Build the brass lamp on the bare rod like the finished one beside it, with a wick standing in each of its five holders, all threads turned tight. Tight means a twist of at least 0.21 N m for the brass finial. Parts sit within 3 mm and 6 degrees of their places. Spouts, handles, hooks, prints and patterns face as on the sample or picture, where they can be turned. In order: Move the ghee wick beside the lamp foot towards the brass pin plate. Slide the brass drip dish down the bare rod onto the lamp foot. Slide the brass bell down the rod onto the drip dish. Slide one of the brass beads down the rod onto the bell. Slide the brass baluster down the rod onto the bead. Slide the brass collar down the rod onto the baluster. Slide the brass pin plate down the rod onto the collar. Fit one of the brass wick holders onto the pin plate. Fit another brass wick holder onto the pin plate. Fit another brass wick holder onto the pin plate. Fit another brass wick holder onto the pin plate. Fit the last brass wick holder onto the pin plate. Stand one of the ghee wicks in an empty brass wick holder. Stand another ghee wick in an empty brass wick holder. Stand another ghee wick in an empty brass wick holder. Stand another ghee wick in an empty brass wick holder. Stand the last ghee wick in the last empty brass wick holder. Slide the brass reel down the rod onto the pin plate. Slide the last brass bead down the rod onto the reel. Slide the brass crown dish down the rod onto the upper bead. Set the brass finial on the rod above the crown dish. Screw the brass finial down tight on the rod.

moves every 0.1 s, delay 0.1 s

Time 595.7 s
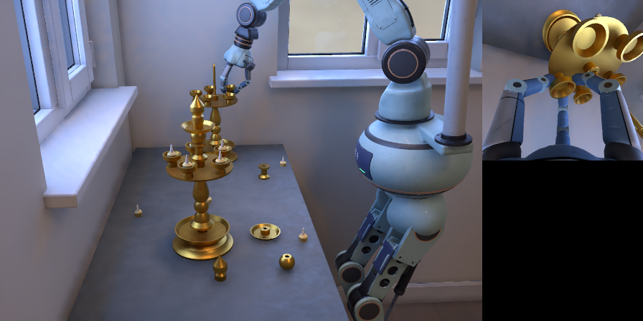C523 R492605647470595507405470505032t500478646i521513645m479513646e571491611

R500504500
R500503499
hold
R500502500
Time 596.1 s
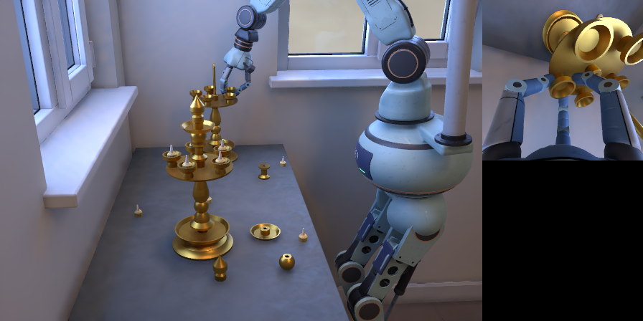C523 R492606647470595507405469505031t500478646i522512646m480514646e570492612

hold
R500501500m514492493
R500500500
hold
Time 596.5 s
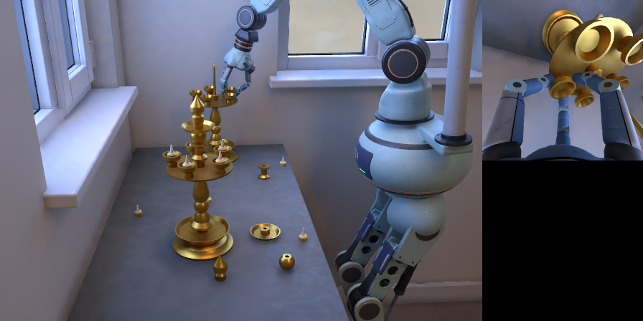C523 R492606647470595507405470505031t500478646i522513646m480513645e570492612

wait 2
R500500500
hold
Ri485494493m513492494
hold
Rt500506498i489495495m510494496
Rt500502499i497498499m503499499
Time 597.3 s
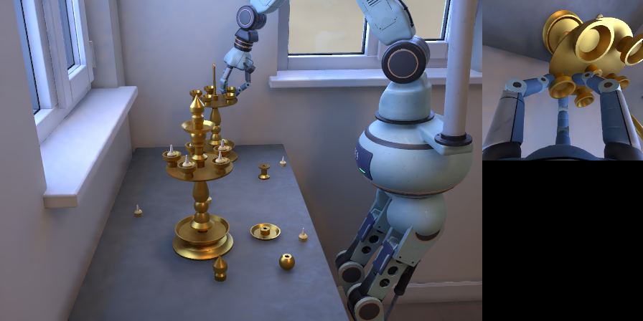C523 R492606647470595507405470505031t500478646i521513645m480513646e570492612

R500501500t500499500i502500500m499501500
Rt500497500i503501501m498502500
Rt500494500i505502500m496503500
Rt500491500i506504500m494503500
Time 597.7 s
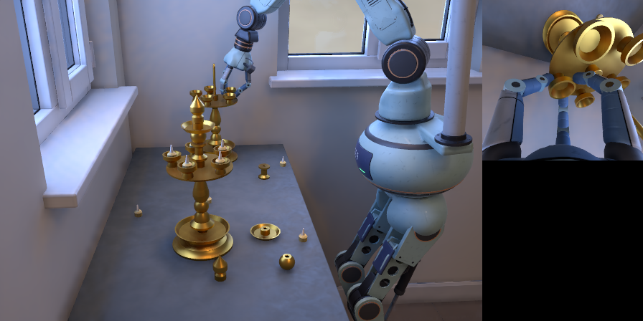C523 R492606647470595507405470505036t500475646i524514646m478515646e570492612

Rt500491501i503502501
Rt500496501i502501501m496500501
hold
R500499500
R500498500
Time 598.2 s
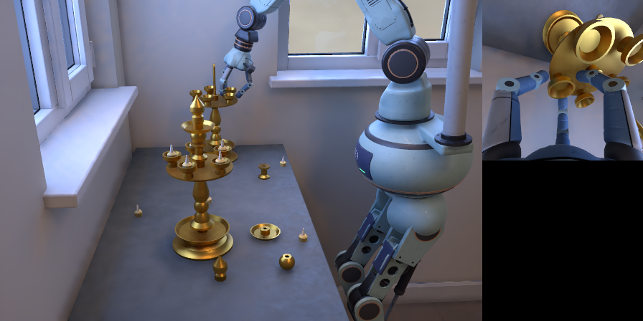C523 R492607647470595507405470505050t500467647i529516647m471516647e570492612

R500498500
hold
hold
R502494496
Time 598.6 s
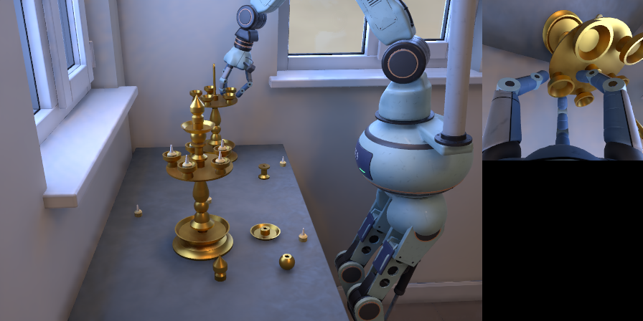C523 R492606647470595507405470505050t500467647i529516647m471516647e570492612

R504489491
R508488485
R510491480t500506500i495497500m506497500
R511492476t500513500i489494500m511494500
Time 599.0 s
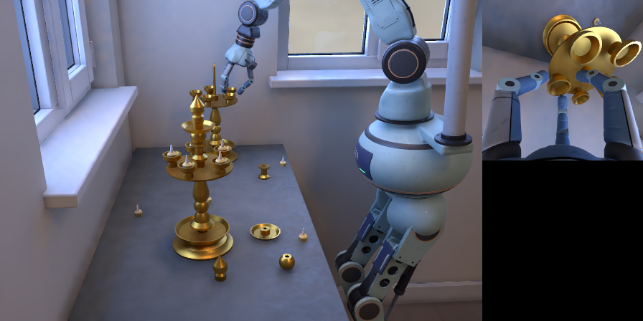C523 R494602643470595507405469505050t500467647i529516647m471516647e574489609

R513493473t500513500i489494500m511494500
R516494467500498500500
R518495463500496499500t500505498i494497497m507496497
R519496458501494498500t500503500i496498500m504498500
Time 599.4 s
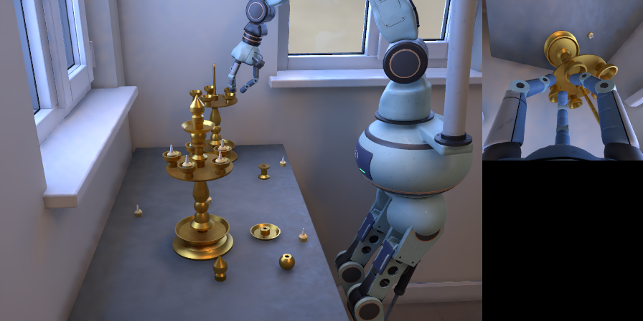C523 R500599631470595507405469504025t500480647i518510647m482510647e581484603

R520497456501492497500t500504499i496497499m505497498
R521499453501491496500t500507497i491495496m509495496
R521500454502490496500t500501499i499499499m502499499
R521500454502489496500t500498502i502502502m497502502
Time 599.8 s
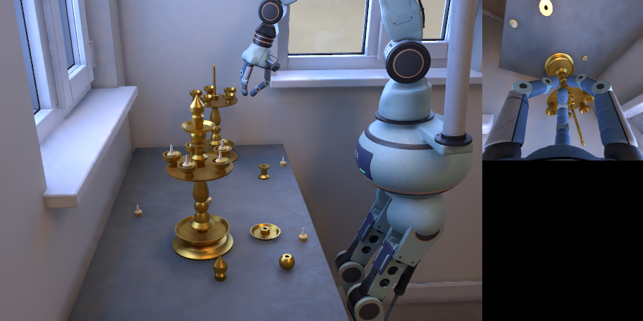C523 R509598612473596506404473493011t500486645i512507645m489506645e590481596

R521501452502488496500
R520503453501488496500t500498501
R520505453501487496500
R518507453501487496500
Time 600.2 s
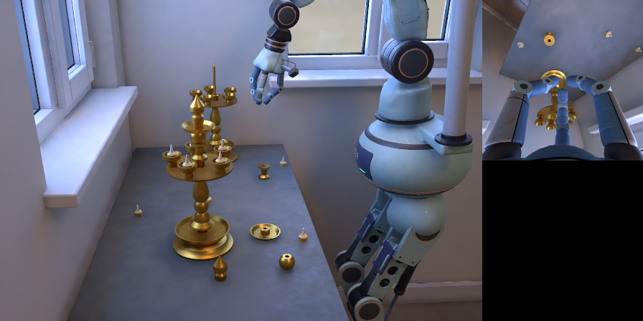C523 R519599589477597505406480473016t500484647i514508647m486508646e597479591

R517509453501487495500
R515513452501486495500
R512517452501486495500
R509521454500486495500
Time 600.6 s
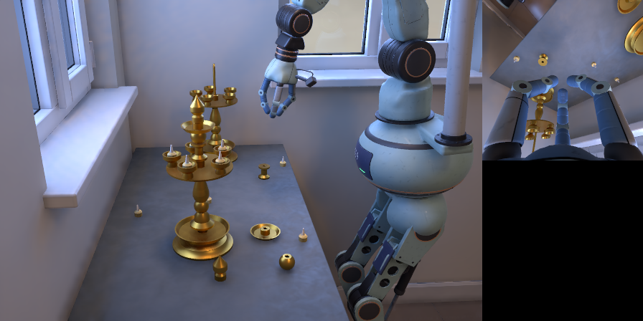C523 R526603568483598504412486454016t500483646i514508647m486508646e593480586

R508525454500486495500
R507526455500486496500
R507526455500486496500
R509525456500487496500
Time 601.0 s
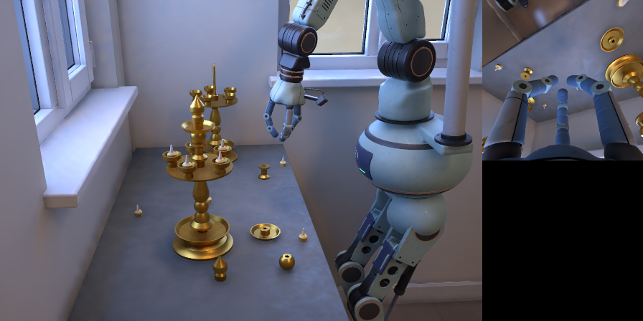C523 R530613551488599503421492439016t500483646i514508647m486508646e584484578

R510525455499487496500
R510524455499487496500
R510523456499488496500
R511525456499488497500
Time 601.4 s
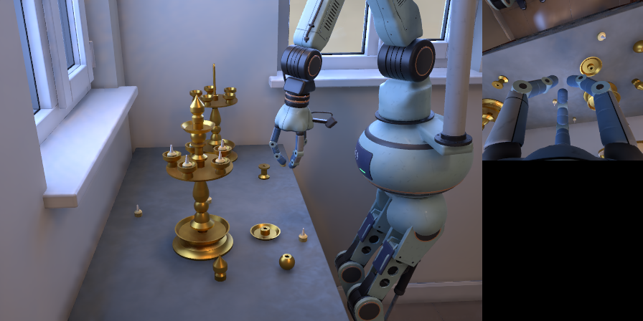C523 R535625529494600501437497423016t500483646i514508647m486508646e574493561

R510526458499489497500
R510529460499490497500
R509531464499491498500
R507528475499493498500
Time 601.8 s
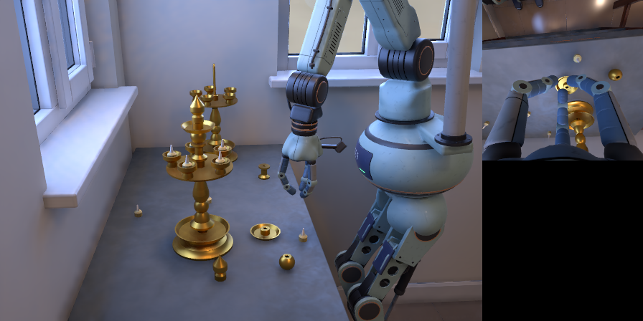C523 R539635512498600501448500414016t500483646i514509647m486508646e571501550

R505525485499495499500
R502516494
R500506498
R500501500499500500500
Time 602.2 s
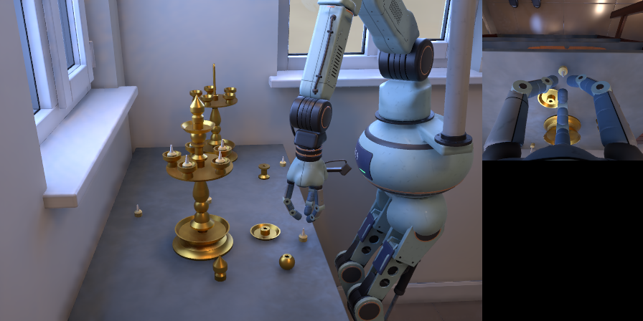C523 R541646505500600500455500411016t500483646i514509647m486508646e568509542

hold
hold
hold
R500507500
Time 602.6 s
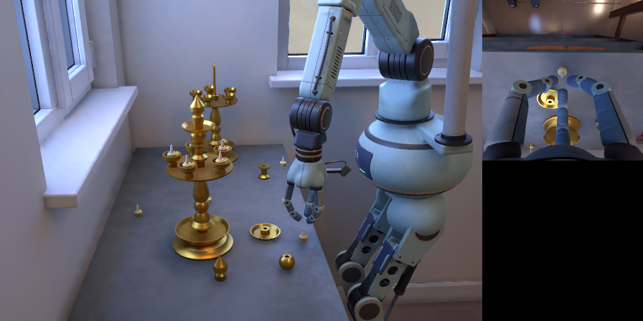C523 R541646505500600499455499411016t500483646i514509647m486508646e568509542

R500514500500500499500
R499518500
R499519501
R500516501
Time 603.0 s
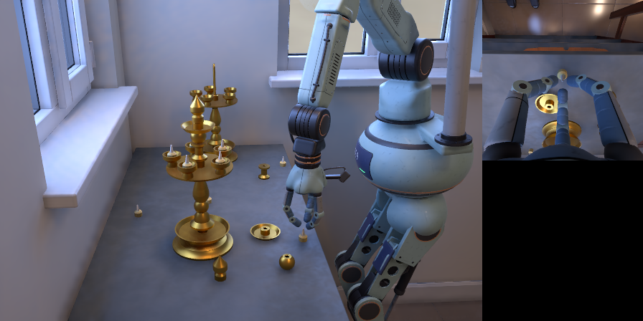C523 R541651505501600499455500411016t500483646i514509647m486508646e565513540

R500511500
R500506500
R500502500
hold
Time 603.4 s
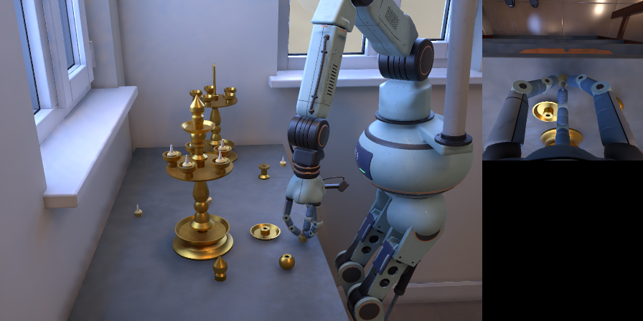C523 R541656505501600499455500411016t500483646i514509647m486508646e564517538

Rt500505500i496497500m504498500
hold
Rt500505500i496497500m504497500
Rt500505500i495497500m504497500
Rt500505500i495497500m504497500
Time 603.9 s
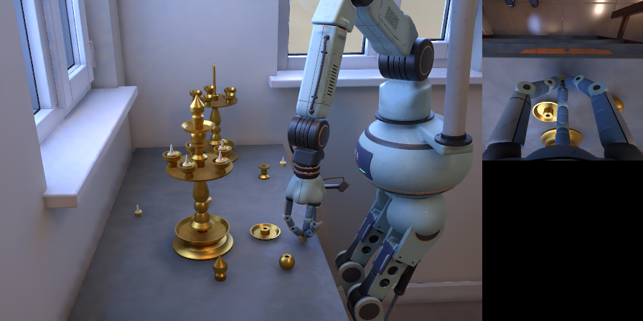C523 R541656505501600499455500411008t500488646i510506647m490506647e564517538

Rt500505500i495497500m505497500
Rt500502499i497498498m503498498
Rt500504497i493496495m506497495
hold
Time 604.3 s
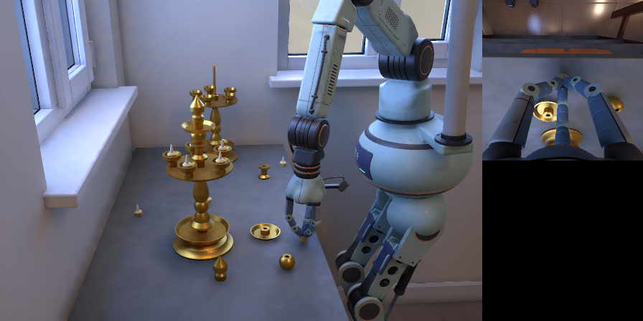C523 R541656505501600499455500411002t500491647i508504648m492505647e564517538

Ri494497497m506497497
Ri495497497
hold
hold
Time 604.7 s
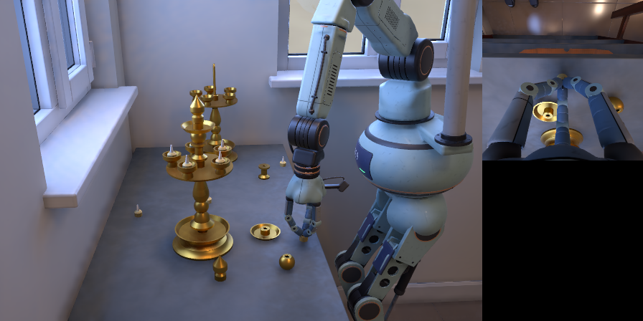C523 R541656505501600499455500411002t500491646i507504647m492505647e564517538

R497492505500501500500
R493484512500503500500
R488477522500505500500
R484472530500507500500
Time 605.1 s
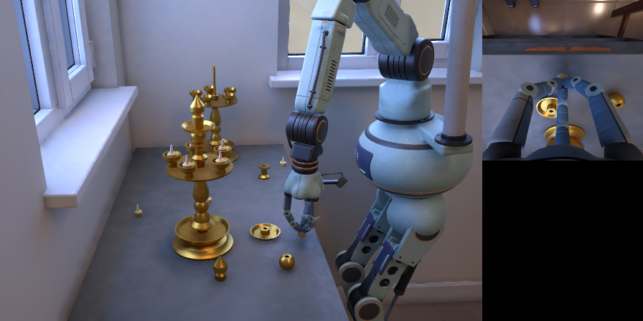C523 R539651508501600499452500412002t500491646i508504647m492505647e564511544

R480470534500508500500
R479471537501509500500
R478471539501510500500
R479472538501511500500
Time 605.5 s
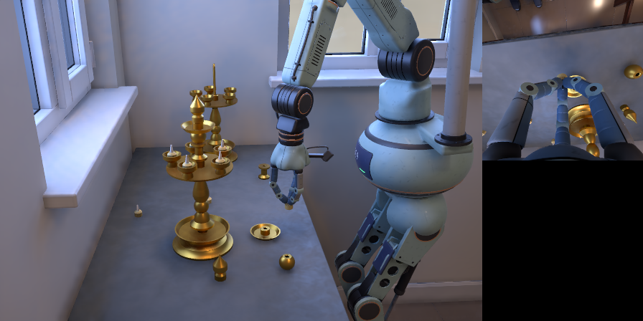C523 R531640522500600499443499418002t500491646i508504647m492505647e564504554

R479472538501511500500
R478473538501511500500
R478473539500512500500
R478473539500513500500
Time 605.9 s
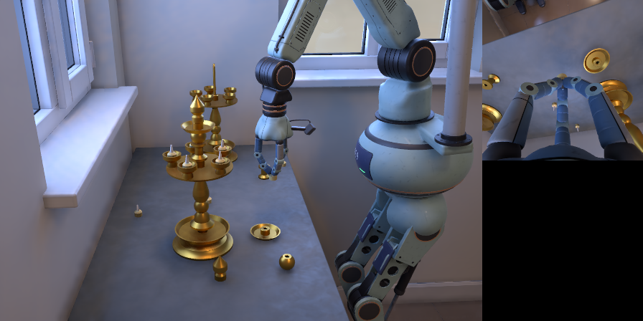C523 R521626540501600499429500430002t500491646i508504647m492505647e567495570

R478473539501513500500
R478474538501512500500
R478474539501513500500
R477474540501513500500
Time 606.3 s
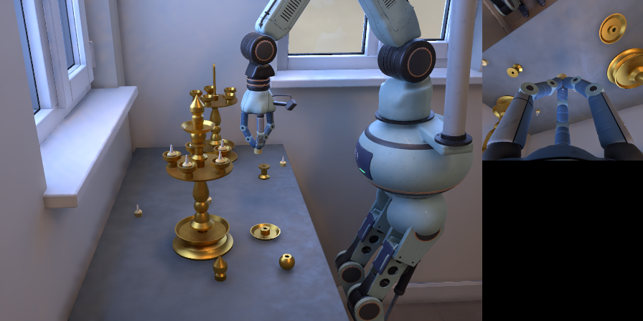C523 R511615557500600499417500445002t500491646i508504647m492505647e570491580

R477475540501513500500
R478475540501513500500
R478475541501513500500
R478477540501512500500
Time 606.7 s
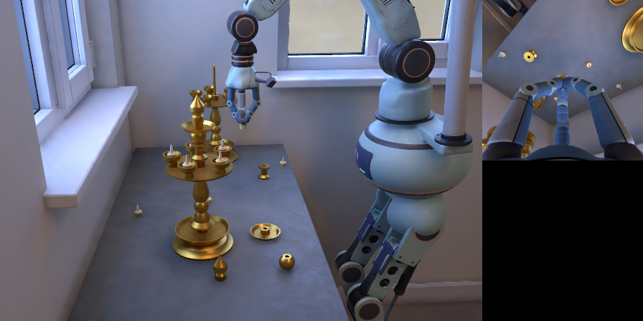C523 R501603575501600499407500463002t500491646i508504647m492505647e570490587

R478477540501512500500
R478478540500512500500
R477479541500511500500
R476481542501511500500
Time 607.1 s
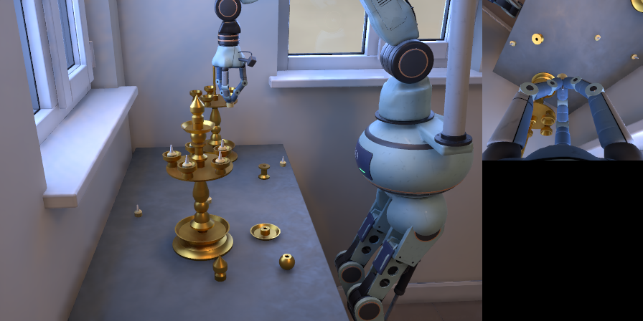C523 R493594591501600499402500478002t500491646i508504647m492505647e569490592

R476484544501510500500
R477490543501509501500
R476500543501509501500
R477511540500508500500
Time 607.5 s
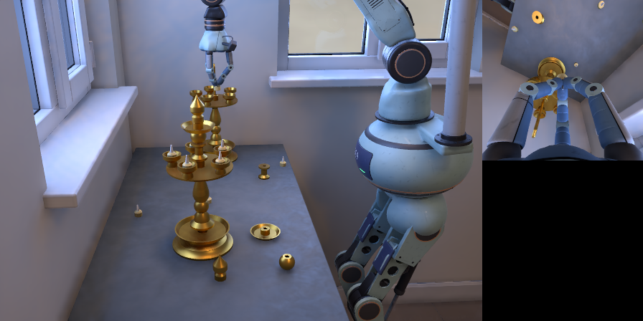C523 R483587609500600499400500493002t500491646i508504647m492505647e563495599

R483519528500506500500
R490521517501504501500
R496515506501502501500
hold
